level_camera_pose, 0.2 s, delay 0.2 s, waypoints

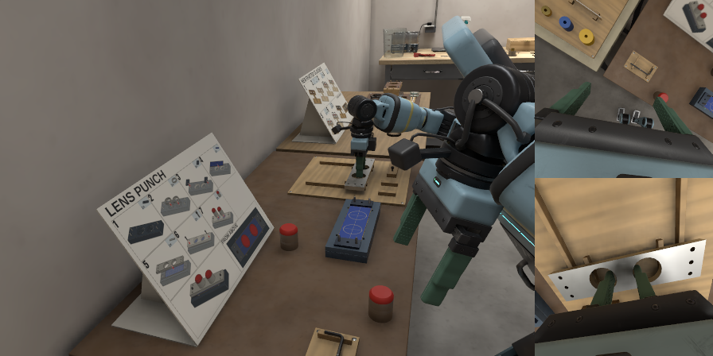R 266 531 1220, 0 100 0, 36 0 93, 34. L 164 311 422, -34 94 2, 3 -1 100, 110. Base. Camera 556, -3 40 92, 100 7 0
R566633555500600500536500593034 L541578355466594502503499600110 B500500500

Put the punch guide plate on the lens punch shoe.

R566631555500600501535499594000 L541578356466594501503499600110
